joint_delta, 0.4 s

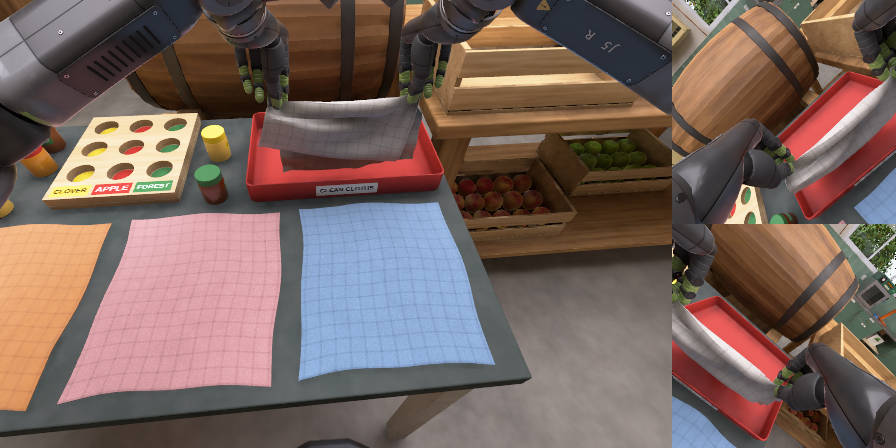R joints 107 36 -78 87 -109 79 -138, 625 -148 172, 0 0 -100, 99 16 0, 0, tips 15 41 125, 22 52 126, 2 49 126, -13 46 122, -28 49 109. L joints 102 21 -70 83 60 -88 50, 621 57 173, 1 0 -100, -99 12 -1, 0, tips 15 -40 124, 22 -51 126, 4 -50 125, -13 -47 121, -28 -49 109. Torso joints 187. Base. Head -3 42. Camera 156 -5 443, 63 -4 -78, -5 -100 1

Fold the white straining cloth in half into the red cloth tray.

R494545502605497520557501t505534482i497481491m503490494l500500500 L491533497605507468565500t504468484i497519491m501508496r500500500l500499500 T501 B500500500
